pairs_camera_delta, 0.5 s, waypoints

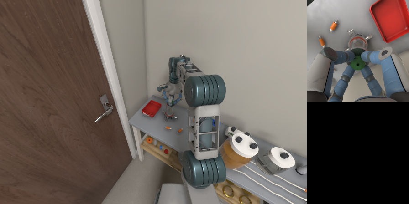R 118 -7 802, 0 71 71, 32 -67 67, 26, tips 0 -22 157, 22 0 157, 0 22 157, -22 0 157. Base. Camera 723, 0 -70 -71

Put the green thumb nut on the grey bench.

position x=+0 y=-1 z=-1 rotation rx=+0.0 ry=-33.2 rz=-33.5 grip=-15 thumb thumb_x=+0 thumb_y=+14 thumb_z=-6 index index_x=-21 index_y=+0 index_z=-11 middle middle_x=+0 middle_y=-22 middle_z=-12 ring ring_x=+21 ring_y=+0 ring_z=-12 | base forward=+0 left=+0 turn_left=+0.0
